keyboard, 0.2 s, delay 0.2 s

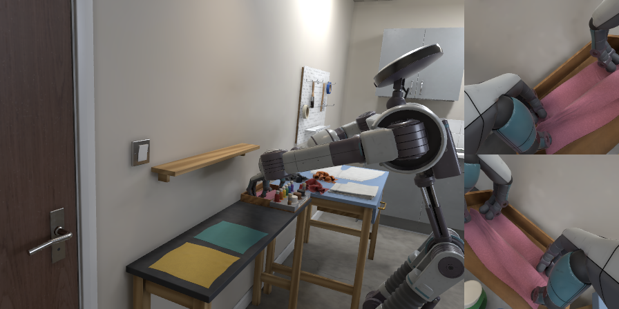R 295 606 2069, -1 100 -1, -95 0 30, 32, tips 21 32 154, 30 84 155, 6 85 155. L 183 607 1905, 0 100 0, 79 0 -61, 27, tips 21 -34 153, 30 -82 154, 6 -81 154. Base. Camera 1437, 1 19 98, 100 -6 0

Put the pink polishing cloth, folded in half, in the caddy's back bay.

R> a1 z15 thumb 1 4 1 L> a2 f1 z4 middle 0 -1 0
